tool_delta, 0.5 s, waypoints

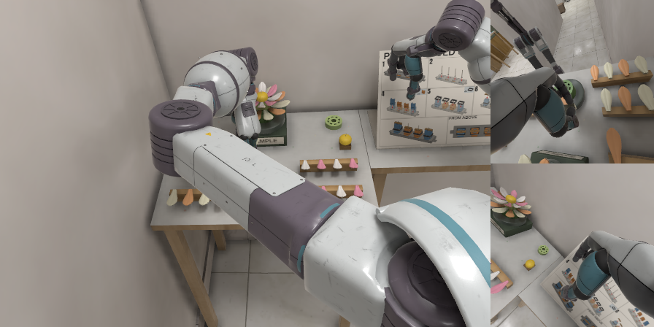R 357 679 901, 0 100 0, -25 0 97, 46, tips 22 12 153, 22 103 155, 8 54 93. L -97 829 852, -16 98 8, -33 -13 94, 0, tips 24 -43 133, 27 -72 135, 9 -56 78. Base. Camera 928, -8 72 69, 99 11 0

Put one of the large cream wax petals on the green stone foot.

R500500500500500500501t500500500i500500500m500500500 L464449493507515413499t501494497i501504497m500500500 B500500500
